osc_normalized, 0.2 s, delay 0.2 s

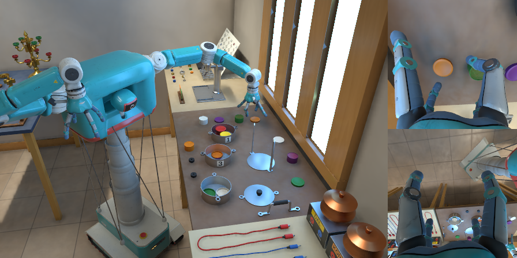R 315 -302 1162, 0 0 -100, 0 100 0, 126, tips 0 -73 123, 72 0 123, 0 72 123, -72 0 123. L 412 634 848, 4 -1 -100, -2 -100 1, 70, tips 0 42 123, 93 0 111, 0 -41 123, -92 0 112. Base. Camera 1259 -746 1761, -58 61 -54, 74 67 -3

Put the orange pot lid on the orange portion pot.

[0.002, 0.000, 0.000, 0.000, 0.000, 0.000, -1.00, 0.000, 0.000, 0.000, 0.000, 0.000, 0.000, 0.000, 0.000, 0.000, 0.000, 0.000, 0.000, 0.005, 0.029, -0.024, -0.001, 0.012, 0.019, -0.10, 0.000, 0.000, 0.000, 0.000, 0.000, 0.000, 0.000, 0.000, 0.000, 0.000, 0.000, 0.000, 0.000, 0.000, 0.000]
